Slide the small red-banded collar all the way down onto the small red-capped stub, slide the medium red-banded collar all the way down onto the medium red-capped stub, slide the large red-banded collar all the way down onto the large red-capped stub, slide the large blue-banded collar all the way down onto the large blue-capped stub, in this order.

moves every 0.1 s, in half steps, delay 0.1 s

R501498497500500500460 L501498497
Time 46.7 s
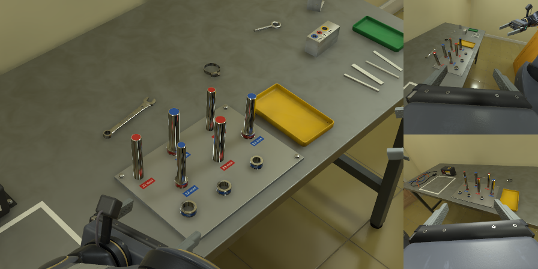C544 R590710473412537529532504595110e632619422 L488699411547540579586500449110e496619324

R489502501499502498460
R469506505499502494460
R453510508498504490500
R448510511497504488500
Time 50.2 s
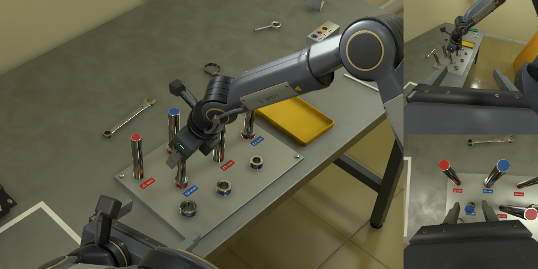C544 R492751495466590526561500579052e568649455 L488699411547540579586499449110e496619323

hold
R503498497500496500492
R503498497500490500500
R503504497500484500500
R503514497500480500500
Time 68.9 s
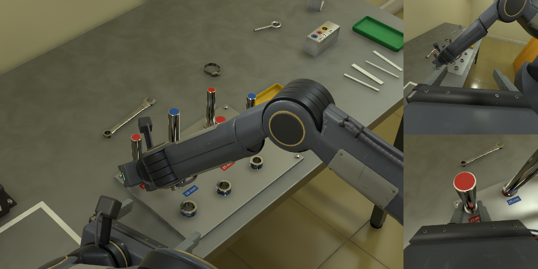C544 R469768500471573562590500543031e540672442 L488699411547540579586500449110e496619323

R504502498
hold
hold
hold
hold
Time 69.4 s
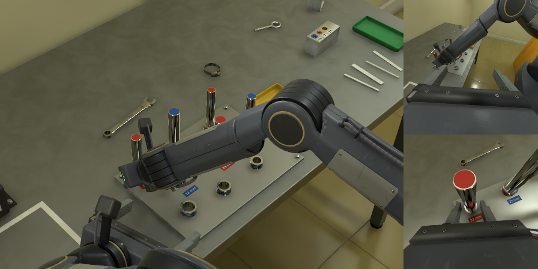C544 R469768500471573562590500543047e540672442 L488699411547540579586499449110e496619323

hold
hold
R502484499
R502468499
R502446499
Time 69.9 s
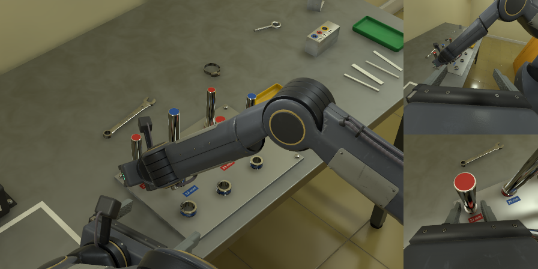C544 R469767500471573562590500543047e540672442 L488699411547540579586499449110e496619323

R502426499500500500503
R503406501
R503394503
R510394508497500499500
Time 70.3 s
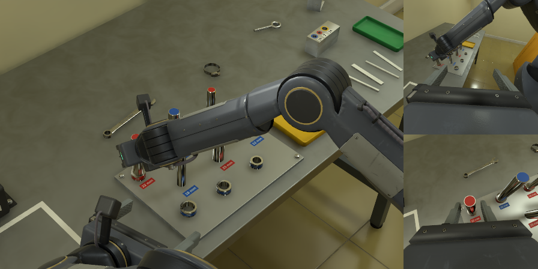C544 R469750500471573562590500543050e545662443 L488699411547540579586499449110e496619323

R519402518495498498500
R539428541489494496500
R560458563483490492500
R570492575480490490500
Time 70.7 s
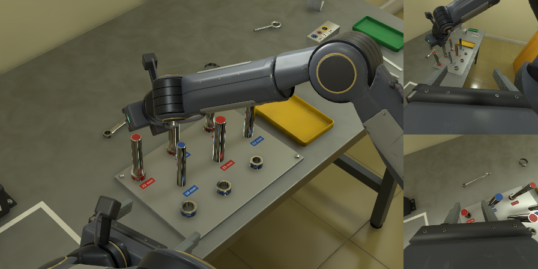C544 R474733506471577557589500546050e555652447 L488699411547540579586499449110e496619323

R569518574482490489500
R551552553486492493500
R533580533491494495500
R515588513e486548517
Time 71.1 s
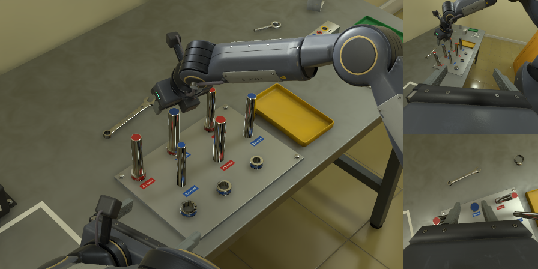C544 R486739519473585545586500551050e567657460 L488699411547540579586499449110e496619323

R506582504e479542507
R501558497e482530504
R502538499
R502518499
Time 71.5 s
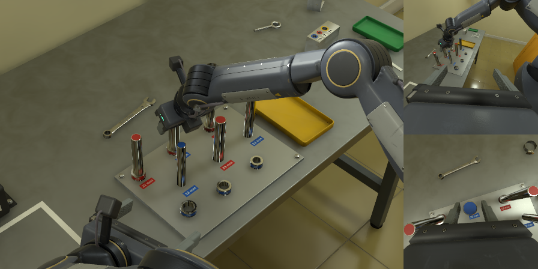C544 R487754521473586544585500552050e564665463 L488698411547540579586500449110e496619323

R502508499
hold
hold
hold
R504510498
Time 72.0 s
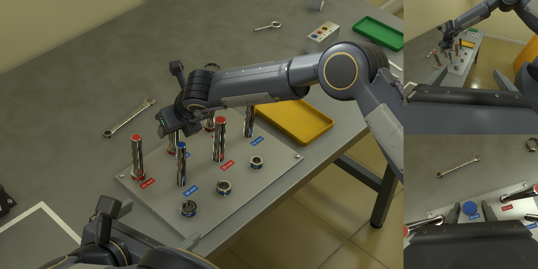C544 R487756521473586544585500552050e564667463 L488699411547540579586499449110e496619323

R503524497
R503540497
R502544499
R502540499
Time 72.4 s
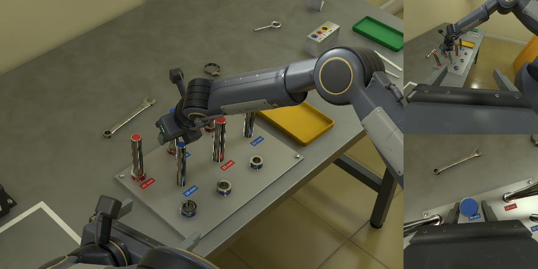C544 R487763520473586544585500552050e562670464 L488699411547540579586499449110e496619323

R502530499
R501516497
R502504499
hold
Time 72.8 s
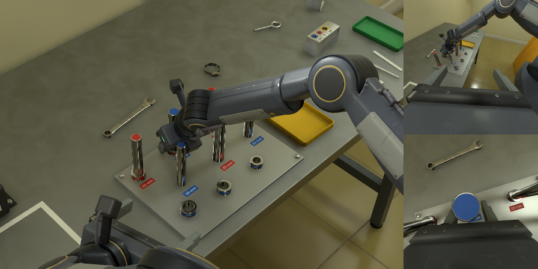C544 R487768520473586544585500552050e561674464 L488699411547540579586499449110e496619323

R502498499500500500460
R502498499500500500460
R502498499500500500460
R502498499500500500460
R502498499500500500490
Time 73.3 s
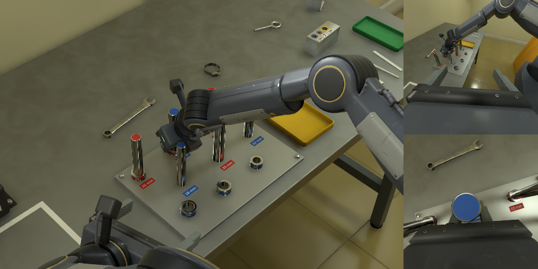C544 R487768520473586544585500552034e561674464 L488699411547540579586499449110e496619323

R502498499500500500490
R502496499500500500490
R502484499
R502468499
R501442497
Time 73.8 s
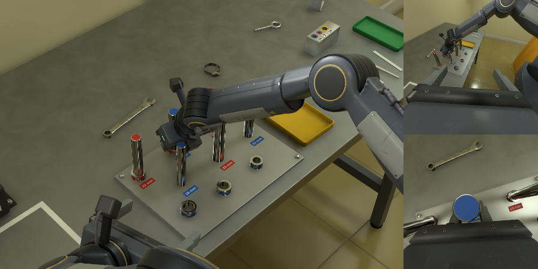C544 R487767520474586544585500552034e561674464 L488699411547540579586499449110e496619323

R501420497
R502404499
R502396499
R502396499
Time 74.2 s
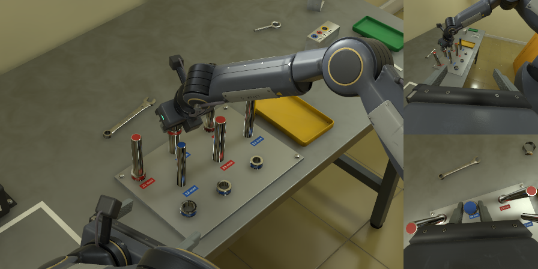C544 R487750520473586544585500552034e565665463 L488699411547540579586499449110e496619323

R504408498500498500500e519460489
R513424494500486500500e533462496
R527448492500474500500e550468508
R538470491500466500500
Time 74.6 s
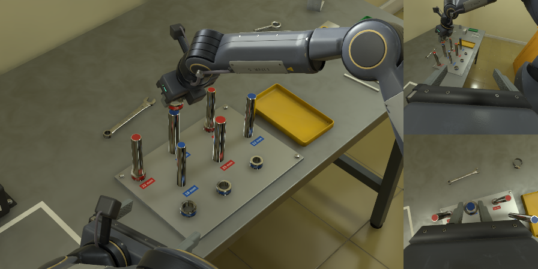C544 R489732520471586543582499558034e571655461 L488699411547540579586499449110e496619323

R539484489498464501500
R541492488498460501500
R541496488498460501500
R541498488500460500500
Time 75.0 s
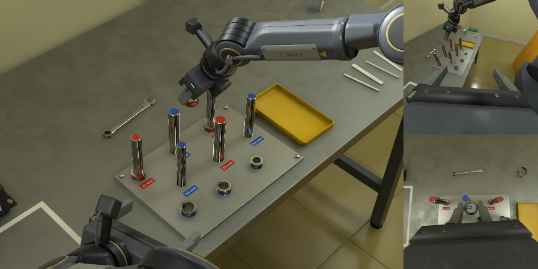C544 R497729518460586533563500577034e585651465 L488699411547540579586499449110e496619323

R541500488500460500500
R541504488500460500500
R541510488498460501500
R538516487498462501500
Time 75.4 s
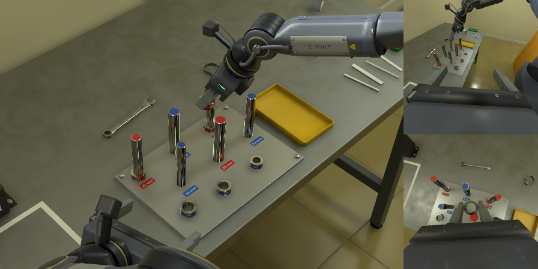C544 R505730515453586520539499592034e598654470 L488699411547540579586499449110e496619323

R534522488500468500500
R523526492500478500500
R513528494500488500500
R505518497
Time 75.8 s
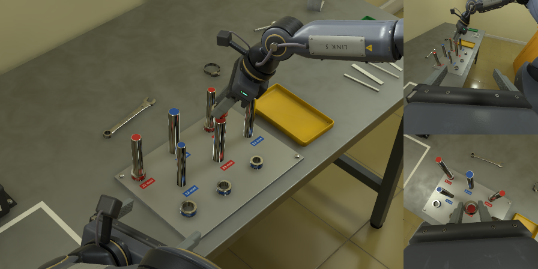C544 R511735514449586510519500598034e607660473 L488699411547540579586499449110e496619323

R503508497
hold
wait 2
R502500499
R503504501
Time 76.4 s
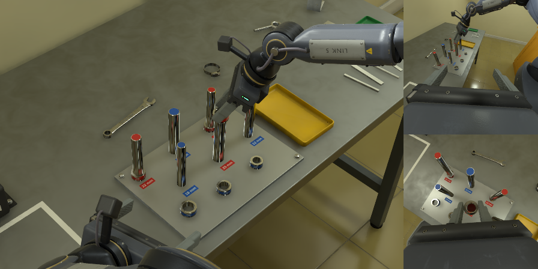C544 R512737513449586509519500598034e608661474 L488699411547540579586499449110e496619323

R503508501
R502508499
R501510497
R501510497
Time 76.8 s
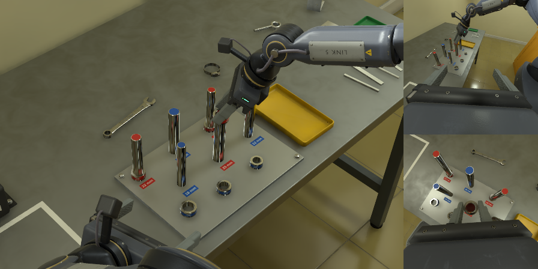C544 R512739514449586510519500598034e608662475 L488699411547540579586499449110e496619323

hold
R502500499
hold
hold
R502510499
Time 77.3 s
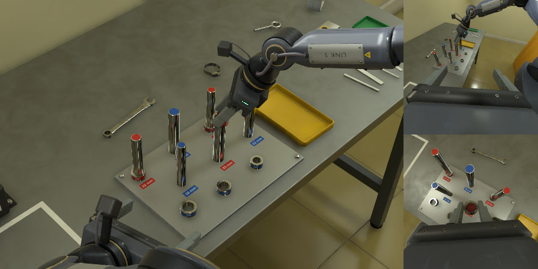C544 R512740514449586509519500598034e607663475 L488699411547540579586499449110e496619323

R502528499
R502554499501500502500
R502572499502500504500
R502576499
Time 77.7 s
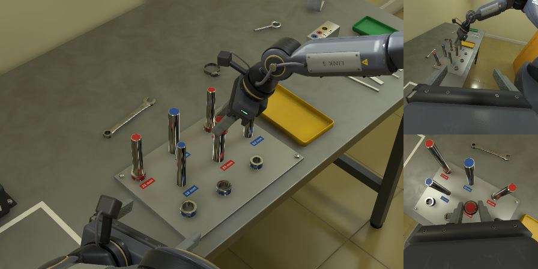C544 R512746514449586509519500598034e607666476 L488699411547540579586500449110e496619323

R502572499
R502566499e485536509
R502556499e484532508
R502542499e487526506
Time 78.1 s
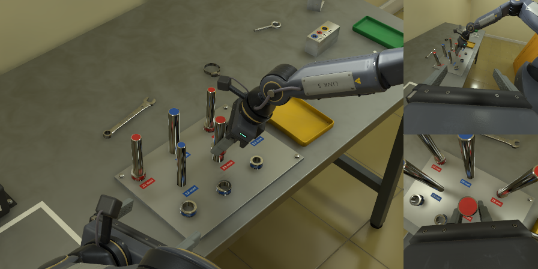C544 R512764514448585510518500598034e605675479 L488699411547540579586499449110e496619323

R502528499500500500516
R502512499
hold
hold
